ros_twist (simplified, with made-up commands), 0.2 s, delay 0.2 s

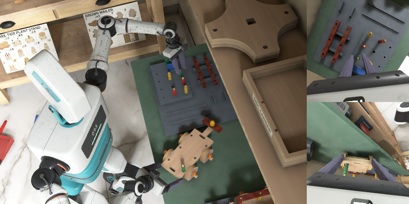R 420 22 61, 31 65 -70, -91 42 0, 110. L 325 580 97, 15 -7 -99, -43 -90 0, 35. Base. Camera 735 -601 1587, -27 52 -81, 95 30 -12

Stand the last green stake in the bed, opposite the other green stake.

right_twist: {linear: {x: 0.000, y: 0.000, z: 0.000}, angular: {x: 0.00, y: 0.00, z: 0.00}}
right_gripper: {position: 0.100}
left_twist: {linear: {x: 0.001, y: 0.000, z: -0.046}, angular: {x: 0.00, y: 0.00, z: 0.00}}
left_gripper: {position: 0.035}
cmd_vel: {linear: {x: 0.000, y: 0.000}, angular: {z: 0.00}}
